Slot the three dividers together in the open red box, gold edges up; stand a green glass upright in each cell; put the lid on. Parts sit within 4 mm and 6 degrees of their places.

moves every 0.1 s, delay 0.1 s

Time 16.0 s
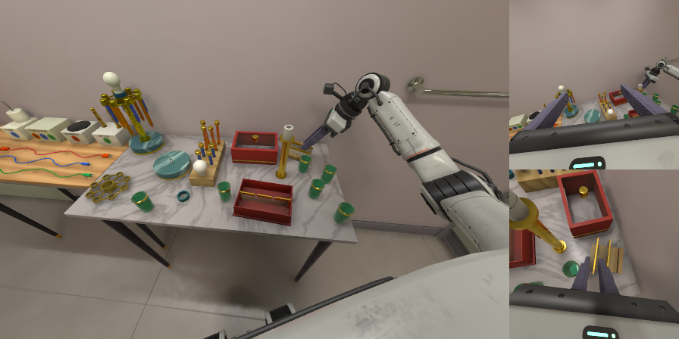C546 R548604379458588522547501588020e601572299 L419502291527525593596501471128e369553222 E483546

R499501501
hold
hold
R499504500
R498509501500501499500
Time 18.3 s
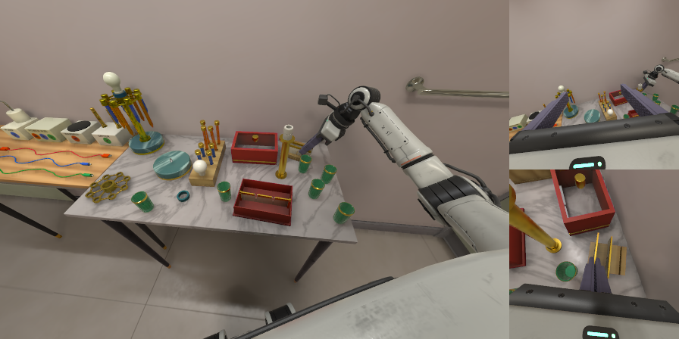C546 R548609380459588523548500588002e600574298 L419502291527525593596501471128e369553222 E483546

R500466480500509500500
R501474469499514500500
R501486462499516500500
R501495460498517500500
R498500460498518500500e515505480
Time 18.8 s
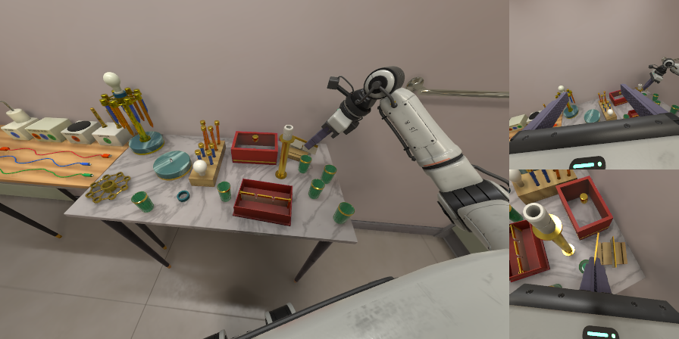C546 R548595365466588532567499574002e610573290 L419502291527525593596501471128e369553222 E483546

R496501462498518499500
R493501464498518499500
R490501466499518500500e502500497
R486502468499518500500e501494504
R483502469498519500500e497490512
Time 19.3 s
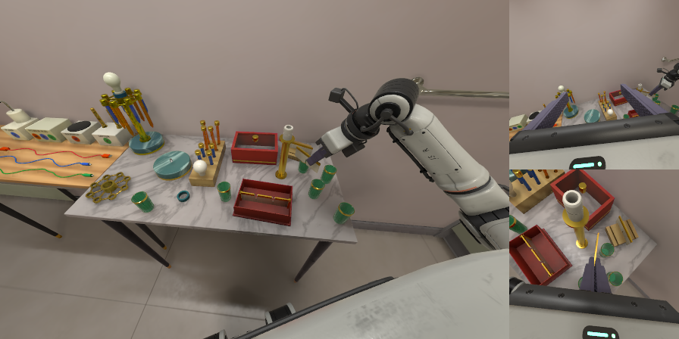C546 R545595347478589539586499550002e613575285 L419502291527525593596501471128e369553222 E483546

R480501471498519500500e486492521
R477500473498518500500e476497527
R474500476498518500500e467501531
R471500478498517501500e465490533
R468501479499517501500e466470537
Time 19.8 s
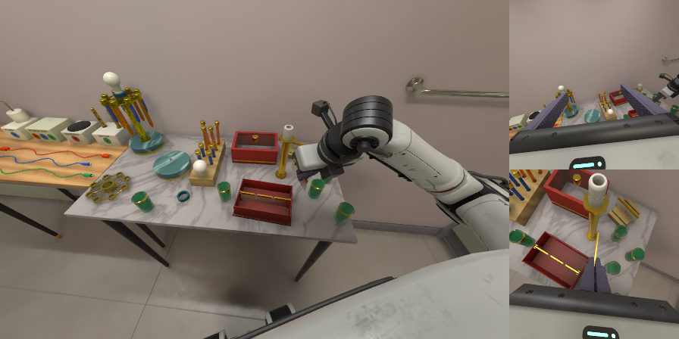C546 R532596330494590542599500514002e600570301 L419502291527525593596501471128e369553222 E483546

R468501480499518500500e463459538
R468505481498517500500e457463532
R469509482498516501500e457470524
R478512487499512501500e469481514
R488512493499507501500e484489506
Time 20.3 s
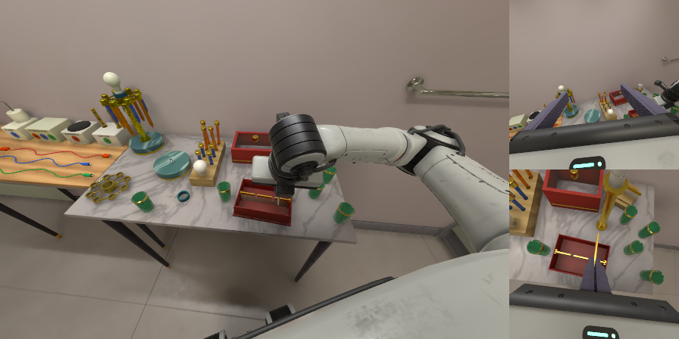C546 R515598321507591541599500483002e578553317 L419502291527525593596501471128e369553222 E483546

R496509497e497494502
hold
hold
hold
hold
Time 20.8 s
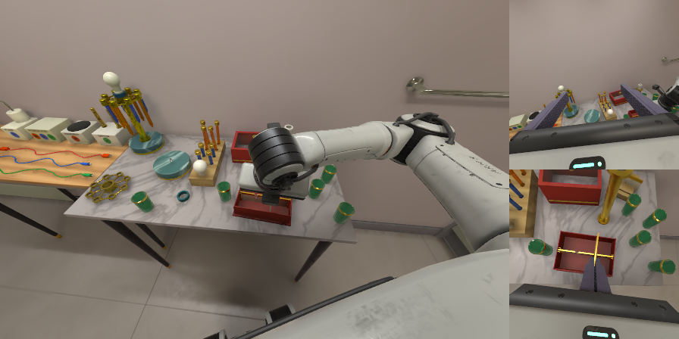C546 R513601319508591540598500480002e578551317 L419502291527525593596501471128e369553222 E483546

R500501502
R501503503e504495500
R502504503500499500500e506492500
R501504502e504493500
R501504501e502495500
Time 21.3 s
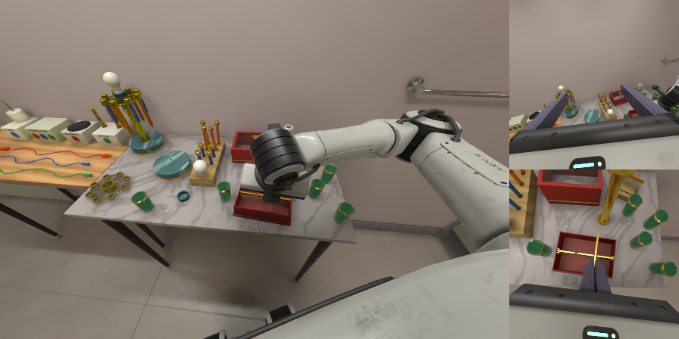C546 R514603320508591540598500481002e579549317 L419502291527525593596501471128e369553222 E483546

R501503502e502493500
R501503502e501494500
R500503501502500499500e496496501
R499504499503500499500e495495502
R499505498503500500500e494495501
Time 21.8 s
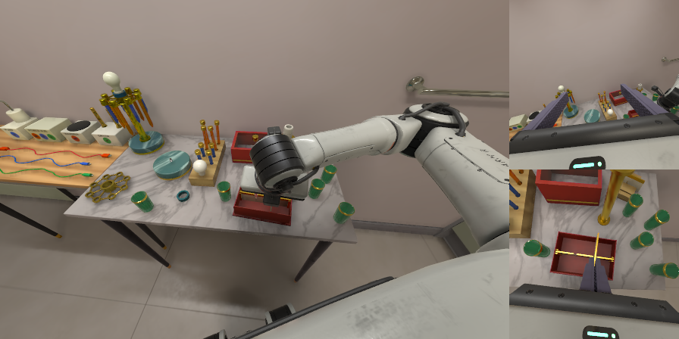C546 R514605321509590543598500480002e579546317 L419502291527525593596501471128e369553222 E483546

R500505499503500500500e496497501
R500505499502500499500e497497502
R500506499501500499500e495496501
R500507499e499496501
R500507500e500498500
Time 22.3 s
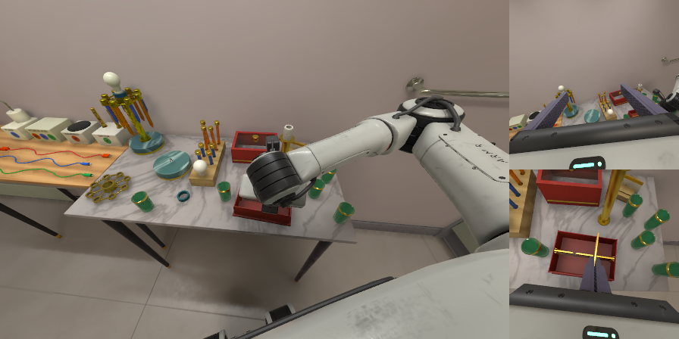C546 R514607321510588547598500480002e576544318 L419502291527525593596501471128e369553222 E483546

R500508500e501500500
R501508500e501498500
R501508499e500498500
R500508499
R500508500
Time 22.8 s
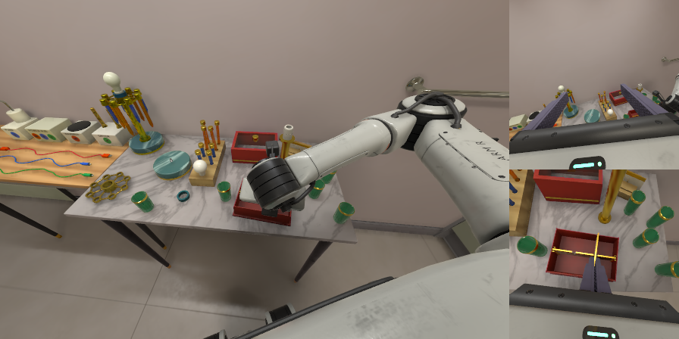C546 R514610321510588546598500480002e576543318 L419502291527525593596501471128e369553222 E483546

R500500500500500500500
R500500500499500500500
hold
hold
hold
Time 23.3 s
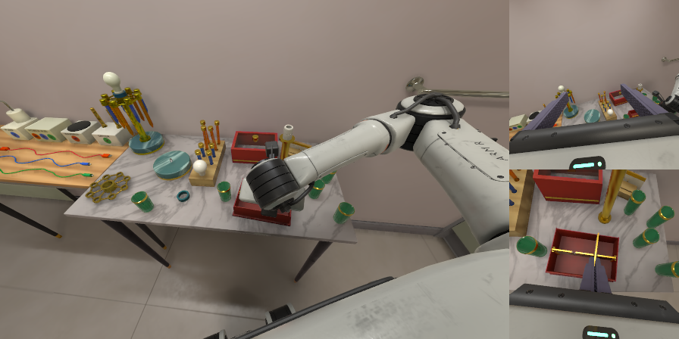C546 R514610321510588546598500480002e576543318 L419502291527525593596501471128e369553222 E483546

hold
R501500499
R501502499
R501503499499500500500
R501505499
R501508499
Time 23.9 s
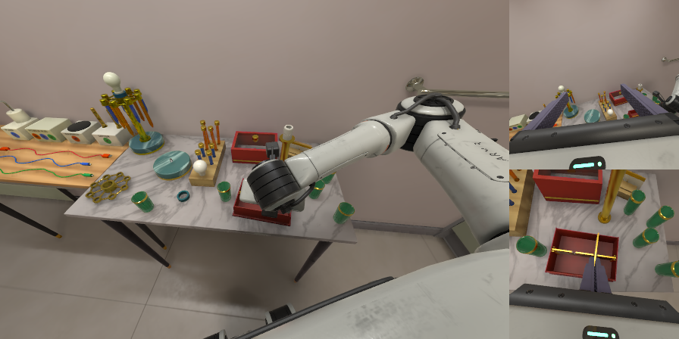C546 R514610321510588547598500480002e576543318 L419502291527525593596501471128e369553222 E483546

R501510499
R500510500
R500508500
R500507499
hold
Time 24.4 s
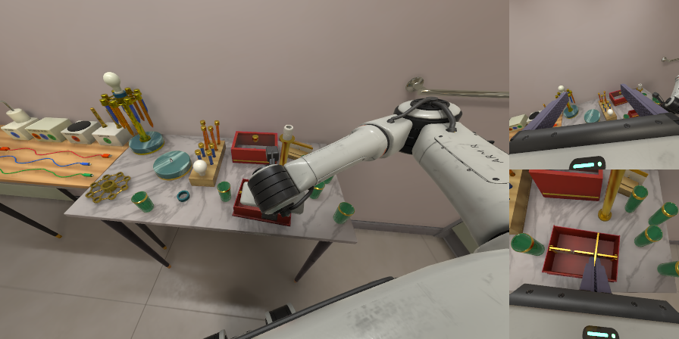C546 R514613320510588546598500480002e576545318 L419502291527525593596501471128e369553222 E483546

hold
hold
R500500500500500500500
hold
hold
hold
R500500500500500500518
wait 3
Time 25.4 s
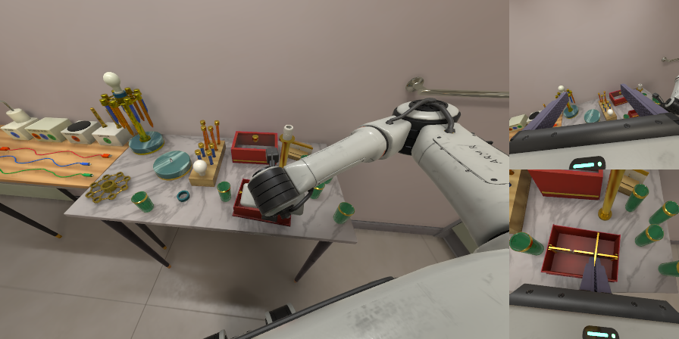C546 R514614320510588546598500480010e576545318 L419502291527525593596501471128e369553222 E483546

R500499500
R500495500
R500488501
R504478502499498500500
R509470506499495500500
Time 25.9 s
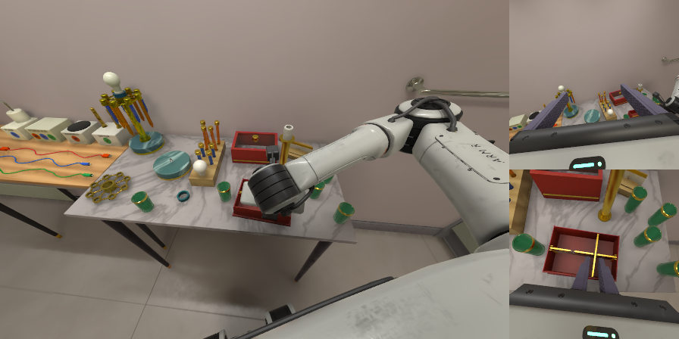C546 R514610320509588546598500481020e578542318 L419502291527525593596501471128e369553222 E483546

R520474513500490500500
R531482519500486500500
R536490521500483500500
R537495522500482500500
R536498524500482500500
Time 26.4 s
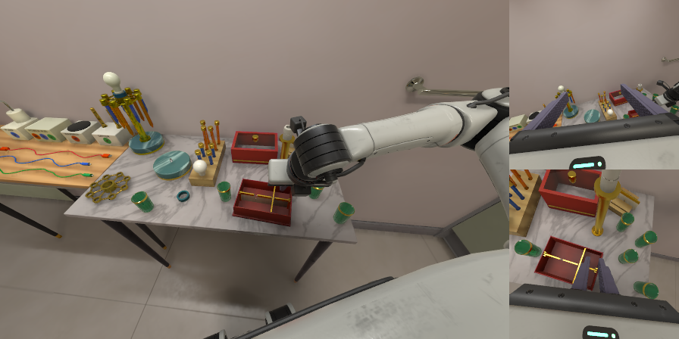C546 R526600328500588547600500501020e601537308 L419502291528525593596501471128e369553222 E483546

R534499525500482500500
R531500527500482500500
R528501529500481500500
R524501531500481500500
R520500533501482500500
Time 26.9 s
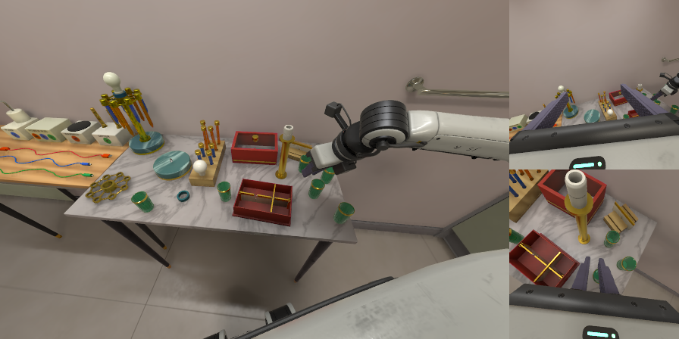C546 R546599344482589542592501538020e626538282 L419502291528525593596501471128e369553222 E483546

R515500535501482500500
R511500537501481500500
R507500540501481500500e490497516
R504501542500482499500e485496523 Le500500500
R502502543500482499500
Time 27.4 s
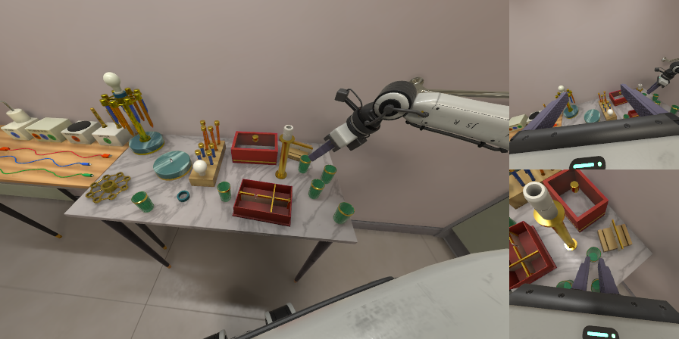C546 R552600364468588534574501567020e623538287 L419503291527525593596501471128e369554222 E483546

R502502544501482500500
R502506541501483500500
R502510537501485499500
R501511525501490499500
R501511513501495500500
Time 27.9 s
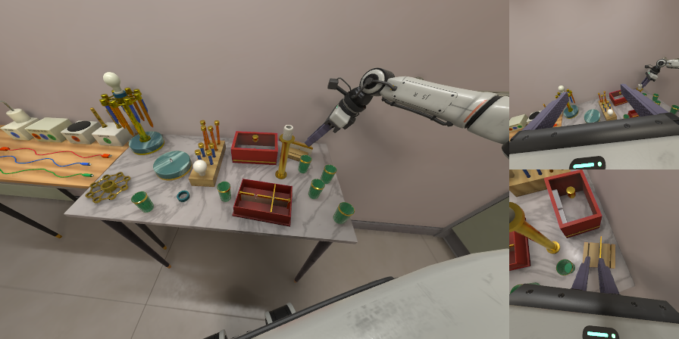C546 R553603386459589522550502587020e609540302 L419502291527525593596501471128e369553222 E483546

R502507505
hold
hold
R500500500
R500501500
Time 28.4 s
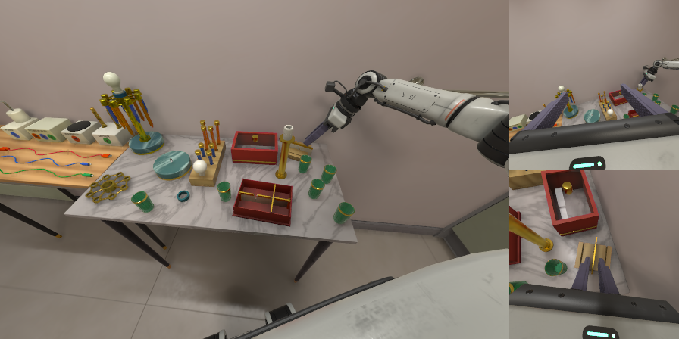C546 R553605388458588522548501588020e608541303 L419502291527525593596501471128e369553222 E483546

R500504500
R500509500
R499514500501499499500
R499517500
R499515500
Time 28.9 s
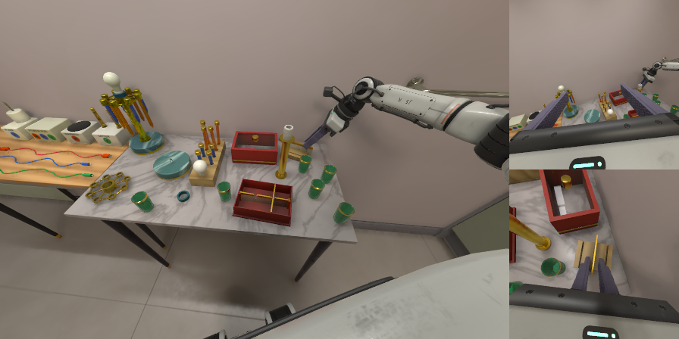C546 R553610388459588522547500588020e608542303 L419502291527525593596501471128e369553222 E483546

R500511500
R500505500
R500502500
hold
R500500500500500500480
hold
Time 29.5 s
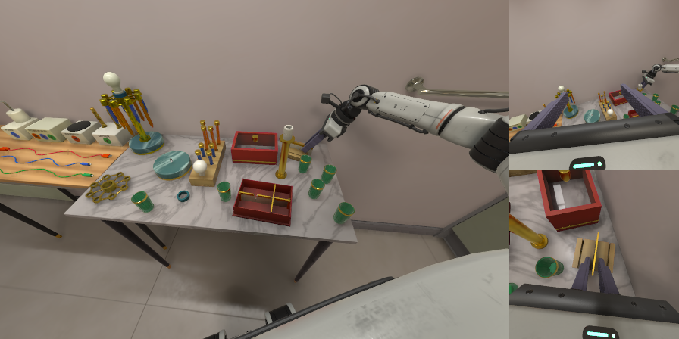C546 R552614388459588522547500588020e607544303 L419502291527525593596501471128e369553222 E483546

hold
hold
hold
hold
R501499500
R500493500
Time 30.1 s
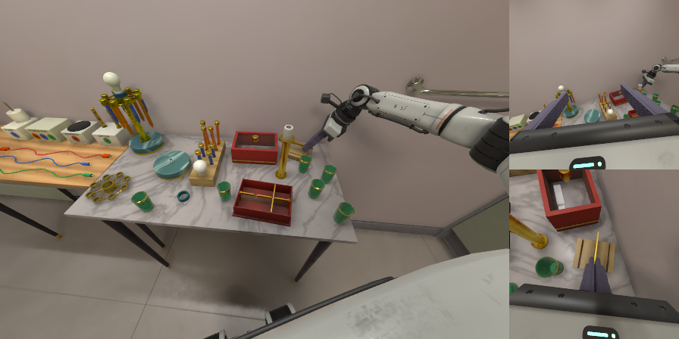C546 R553614388459588522547500588002e607544303 L419502291527525593596501471128e369553222 E483546

R500485499500501500500
R501474493500502500500
R502466486500504500500
R503469474500508500500
R504477463499511500500
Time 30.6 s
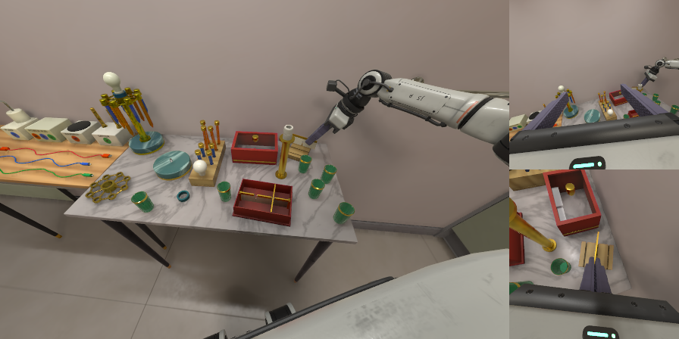C546 R553601383460588525551499586002e611540300 L419502291527525593596501471128e369553222 E483546

R506486455499513500500
R507492451499514500500
R506497449498515500500
R505499448498516500500
R501501449498517499500
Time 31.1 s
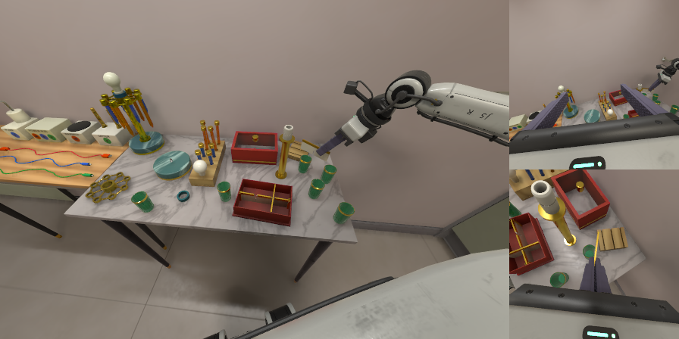C546 R556595355470589535575499567002e629538277 L419502291527525593596501471128e369553222 E483546

R496501450498518499500
R489501455498518500500
R482502460498518500500
R474502467498518500500
R466501472498519500500e476493545 Le500500500
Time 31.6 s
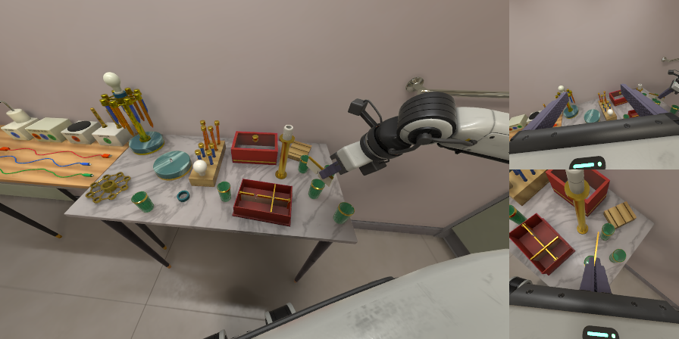C546 R551596333482590541591500541002e631538272 L419502291527525593596501471128e369553222 E483546

R459500479498519500500
R455500485499518500500
R451501489499517500500
R449501493499517500500e426492556
R449503495499516501500e425492542
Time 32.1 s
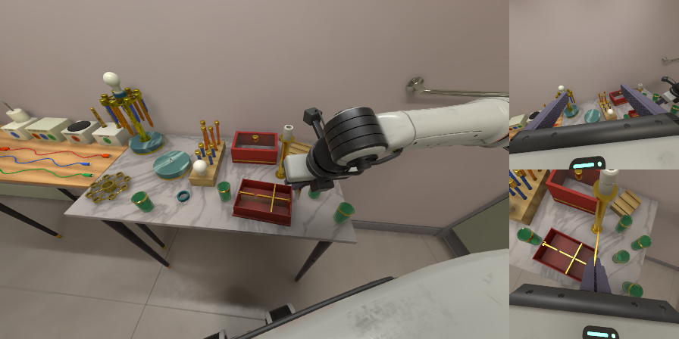C546 R524596324499591542600499505002e599534309 L419502291527525593596501472128e369553222 E483546

R450504495499515501500
R454506495499513501500
R459508496500511501500
R472511497500508501500
R485511498500504501500
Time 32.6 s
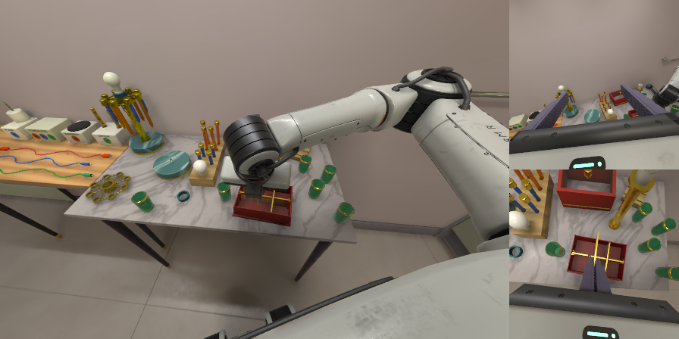C546 R502600322508591541598499481002e567534320 L419502291527525593596501471128e369553222 E483546

R494507499
R498502500500500500500
hold
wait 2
R501501501500501500500
R502503502
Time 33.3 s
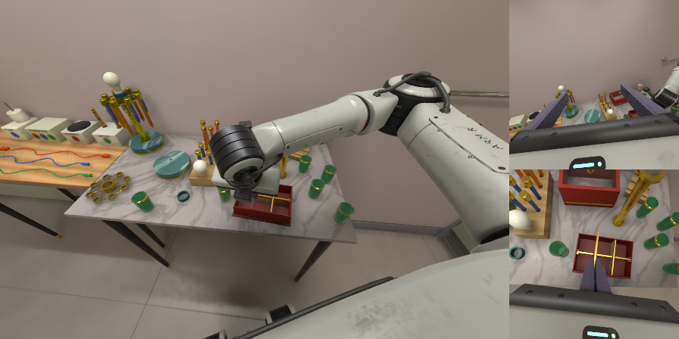C546 R500602322508591540598500480002e565535320 L419502291527525593596501471128e369553222 E483546

R502504501
R501504501
R500504501
R500503502
R500503501501500500500
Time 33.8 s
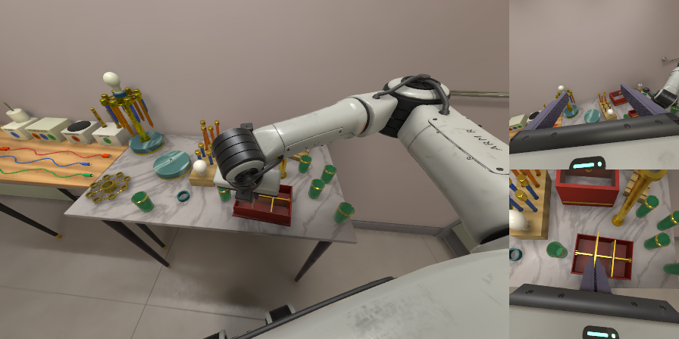C546 R501604323509591540598499479002e566537320 L419502291527525593596501471128e369553222 E483546

R500504500503500500500
R500505499503499500500
R500505499503499499500
R500505499503500499500
R499505499
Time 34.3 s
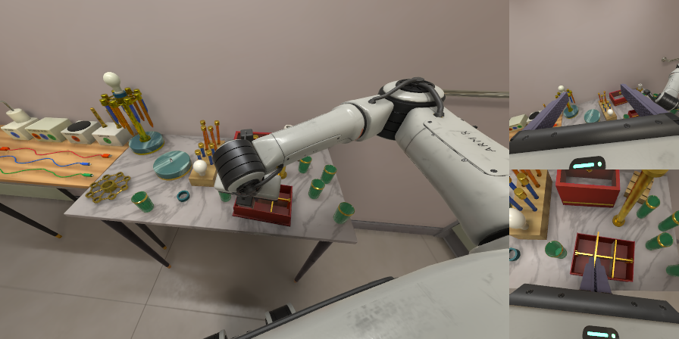C546 R501606322509589545598500480002e563538320 L419502291527525593596501471128e369553222 E483546

R500506499
R500508499
R500509500
R500509500499500500500
R500509499
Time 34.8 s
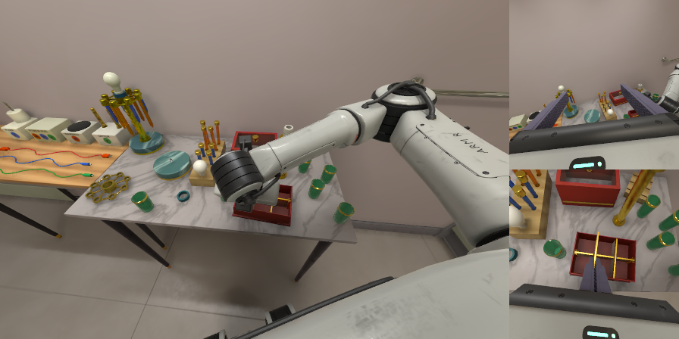C546 R501608323510588546598500480002e563539320 L419502291527525593596501471128e369553222 E483546

R500509499
R500508499
R500508500
R500509500
R500509499
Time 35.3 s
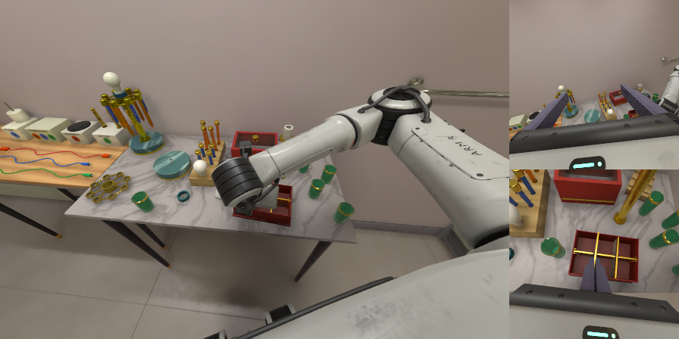C546 R501611323510588547598500480002e562541320 L419502291527525593596501471128e369553222 E483546

R500509499
R501508500
hold
hold
hold
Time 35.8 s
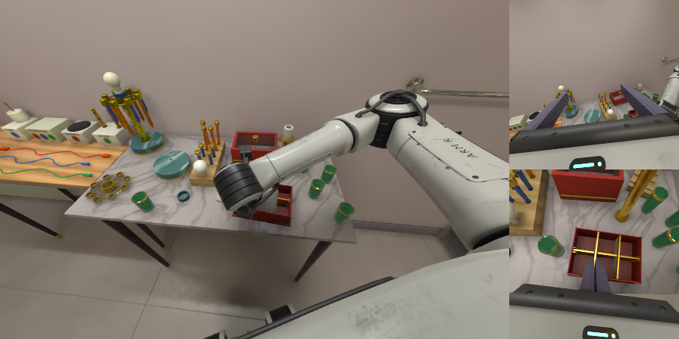C546 R501614322510588546598500480002e562542320 L419502291527525593596501471128e369553222 E483546

R500500500500500500500
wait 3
R500500501500500500518
hold
R500500500
hold
hold
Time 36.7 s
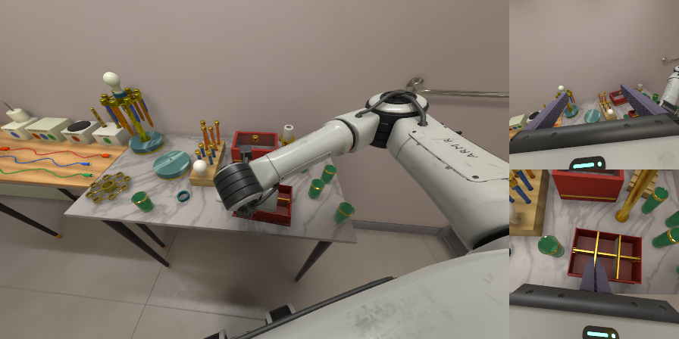C546 R501614322509588547598500480002e562542320 L419502291527525593596501471128e369553222 E483546

hold
R500499500
R500495500
R500489500499500500500
R498478500499499500500
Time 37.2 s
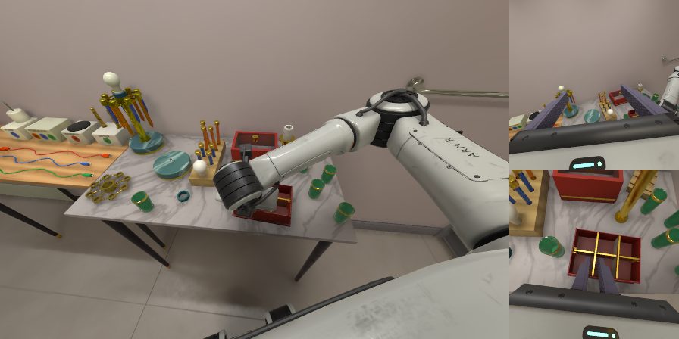C546 R501611322509588546598500480020e563541320 L419502291527525593596501471128e369553222 E483546

R494471502500497500535
R484476507500492500500
R474485511500487500500
R469493514500485500500
R467498515500484500500
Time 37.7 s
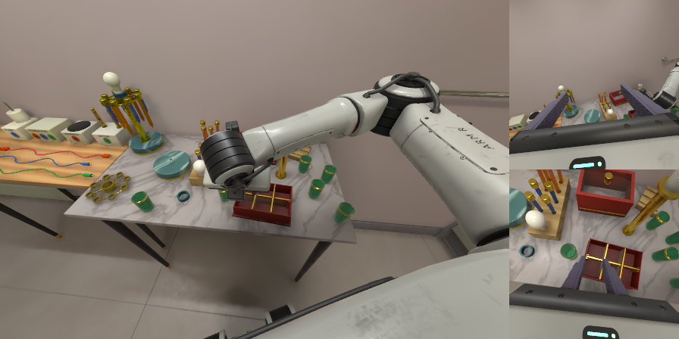C546 R492601326503588547600500494052e561536320 L419502291527525593596501471128e369553222 E483546

R467500514500483500500
R470500512500485501500
R478500509500489501500
R487500506501493501500
R494500502
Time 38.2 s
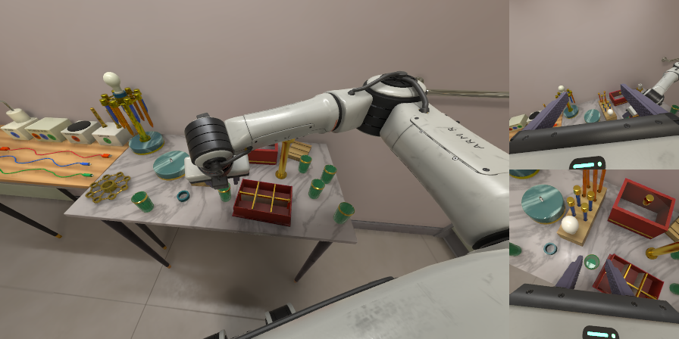C546 R477601333490588546598500521055e556535320 L419502291527525593596501471128e369553222 E483546

R498500500500499500500
R500500500
hold
R500501500
R500505500
R501510500
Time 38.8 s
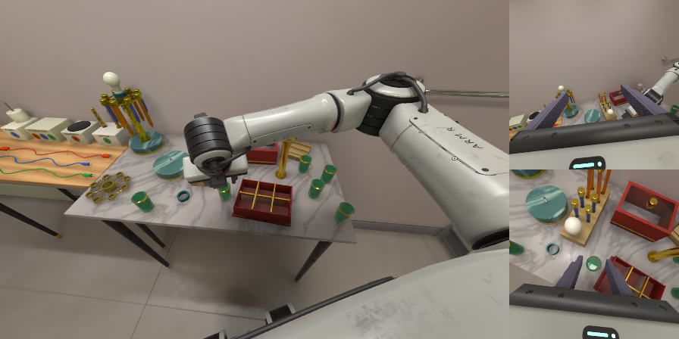C546 R476601333490588546598500522055e556536320 L419502291527525593596501471128e369553222 E483546

R501514499
R501516499e500505500
R500515500500499501500
R500510500
R501505500
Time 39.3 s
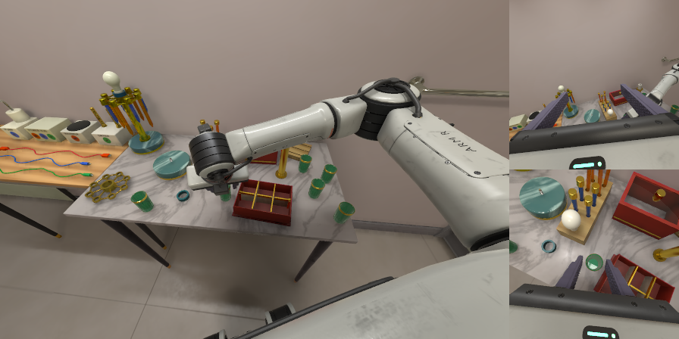C546 R477608332489588546597500522055e556538320 L419502291527525593596501471128e369552222 E483546

hold
hold
R500500500500500500478
hold
hold
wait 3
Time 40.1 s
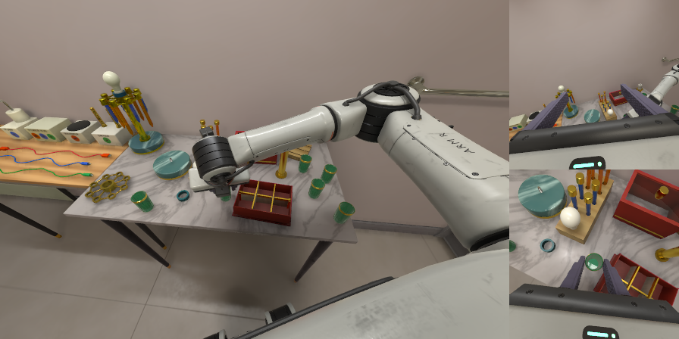C546 R477609333489588546597501522038e556539320 L419502291527525593596501471128e369553222 E483546

R500499500
R500493500500500500494
R501485500
R504474500
R509467501500499500500
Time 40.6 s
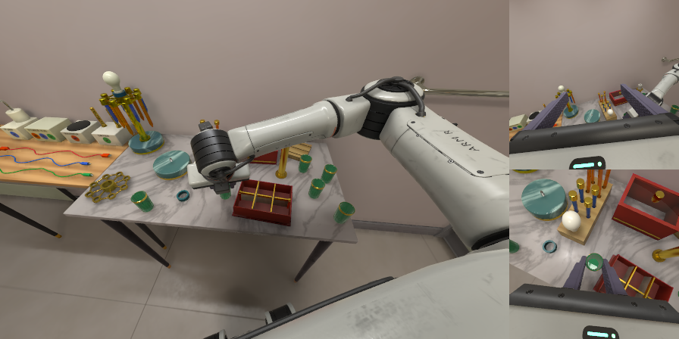C546 R478602332489588546597501522038e558536320 L419502291527525593596501471128e369553222 E483546

R519469503500497500500
R528478505500496499500
R535490506500495499500
R536499505500495500500e544499493
R526505503500497500500e531501494
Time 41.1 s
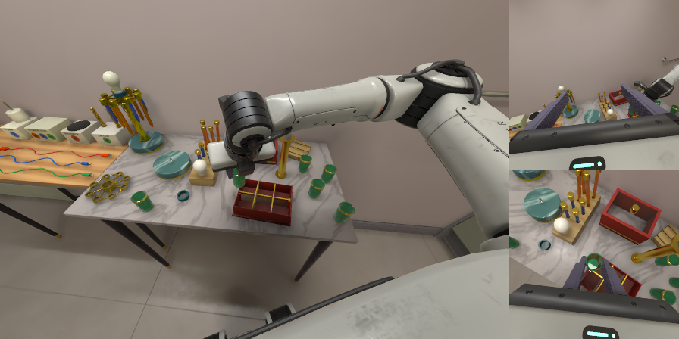C546 R491593334486588545596500529038e572531319 L419502291528525593596501471128e369553222 E483546

R514507502500498499500e515501496
R505505501e506503499
R501501500500500500500e502502500
R500500500e500499500
hold
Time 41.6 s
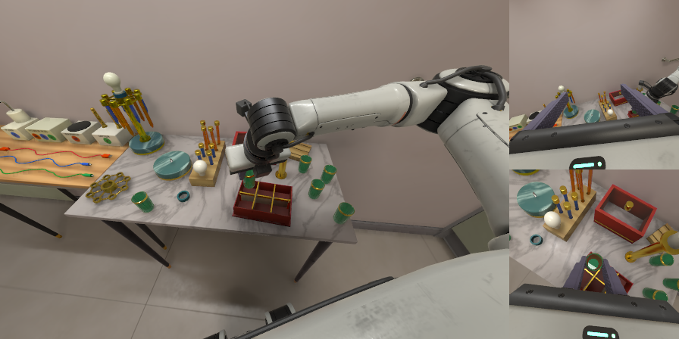C546 R496596335485588544595500532038e581533317 L419502291527525593596501471128e369553222 E483546

hold
R499507500
R499515501
R499522500
R499524500
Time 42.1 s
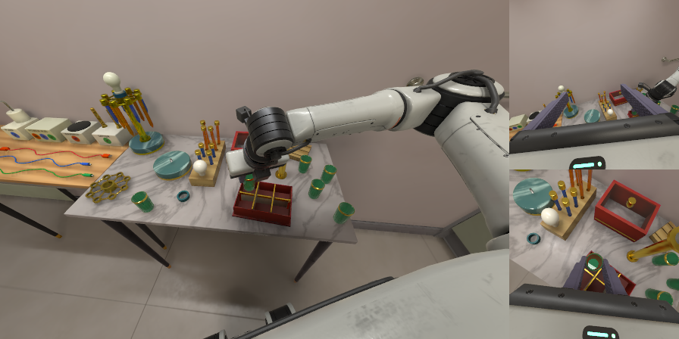C546 R496600335485588545595500532038e580534317 L419502291527525593596501471128e369553222 E483546

R500521500
R500514500500500500517
R500507500
hold
hold
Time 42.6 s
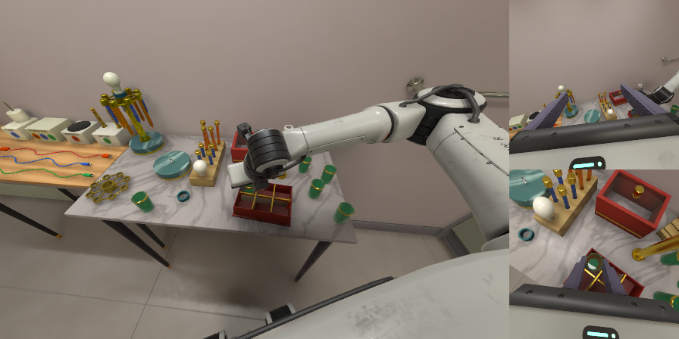C546 R496608335485588545595500532039e580539318 L419502291527525593596501471128e369553222 E483546

hold
hold
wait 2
R500494500
R501486500
R505476500
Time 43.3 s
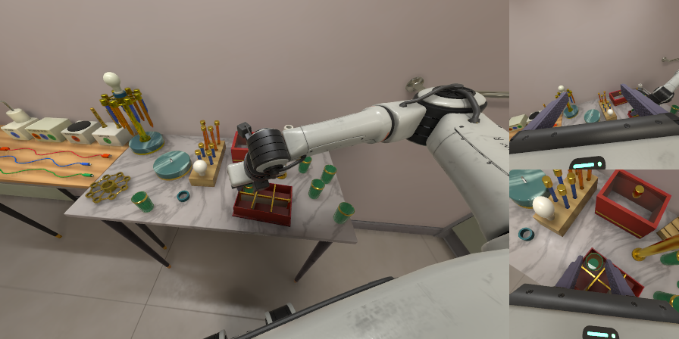C546 R496606335485588544595500532055e580538317 L419502291527525593596501471128e369553222 E483546

R512471500500498500500
R525475500499496499500e531485489
R538483500499494499500e544489481
R546491499498493499500
R550497499498493499500
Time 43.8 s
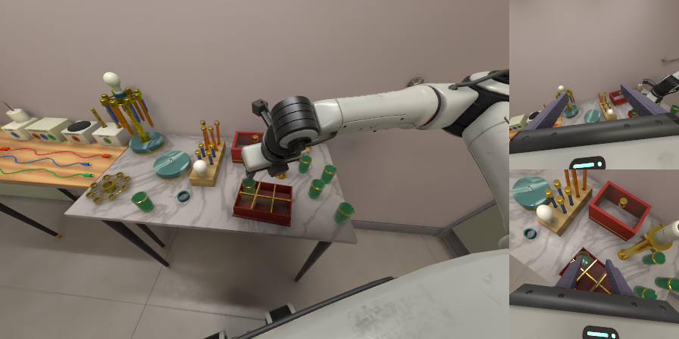C546 R507595335483589543593500537055e593532312 L419502291527525593596501471128e369553222 E483546

R551500500498493499500
R551501500498492499500
R550501500498492499500
R549503500499493498500
R545508500499494498500
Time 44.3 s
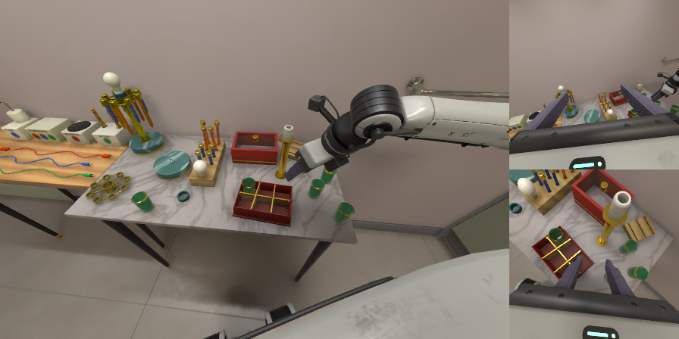C546 R537594335478590537586500551055e625537284 L419502291528525593596501471128e369553222 E483546

R538514500499494499500
R524516500499496499500
R511513500
R503508500
hold
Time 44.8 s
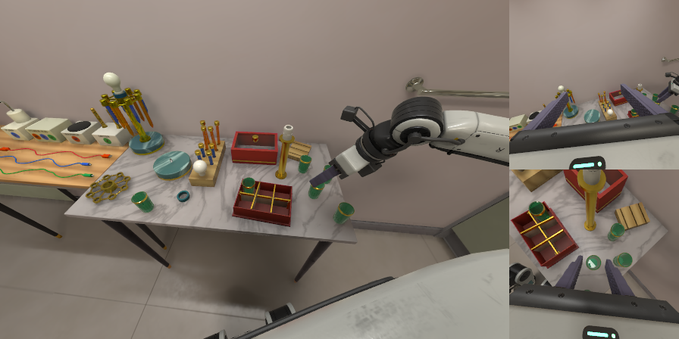C546 R551601335477591534582500557055e631539273 L419502291527525593596501471128e369553222 E483546

hold
hold
R500504500
R500509500
R500514500499500500500
R499516500
